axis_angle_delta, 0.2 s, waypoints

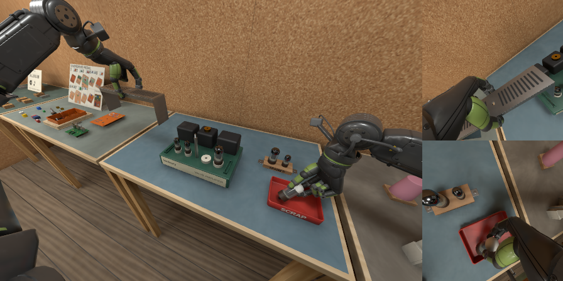R 420 -170 67, -23 60 -76, 26 -72 -64, 23, tips 20 26 124, 25 64 126, 6 63 126, -10 43 55, -22 42 50. L 534 428 283, 0 0 -100, -98 18 0, 51, tips 15 -13 125, 24 -79 126, 7 -80 125, -10 -43 55, -22 -42 51. Camera 107 22 445, 78 19 -60, 24 -97 0

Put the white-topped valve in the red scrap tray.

right position: 0.0 0.0 -0.6; rotation: -0.11 0.12 -0.99 0.5; gripper: 0.9; thumb: 0.0 3.0 -1.1; index: -0.3 -1.4 -0.4; middle: 0.0 -1.4 -0.6; ring: 0.0 0.0 0.0; little: 0.0 0.0 0.0
left position: 0.0 0.0 0.1; gripper: 3.6; thumb: 0.1 -1.4 -0.1; index: -0.1 0.7 -0.1; middle: -0.1 0.6 -0.1; ring: 0.0 0.1 0.0; little: 0.0 0.0 0.0
